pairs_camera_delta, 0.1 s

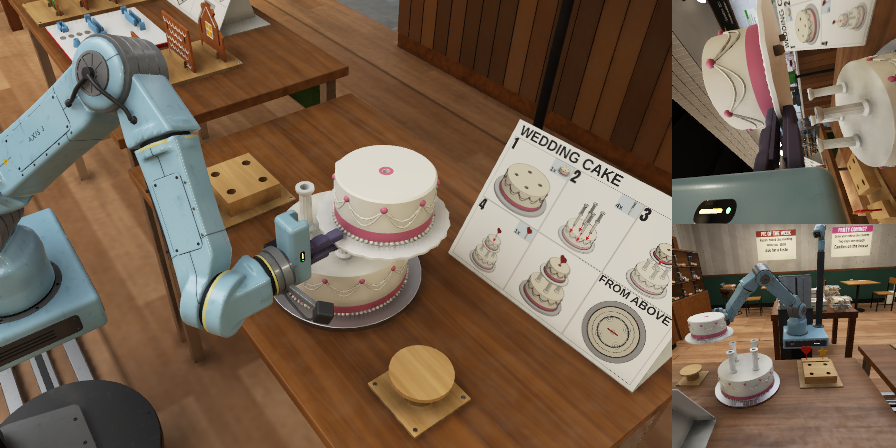R -3 26 884, 80 -39 46, 1 77 64, 4. Camera 854, -1 -76 -65

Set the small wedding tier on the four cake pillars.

position x=-14 y=-34 z=+20 rotation rx=+0.5 ry=-0.8 rz=-1.4 grip=-4
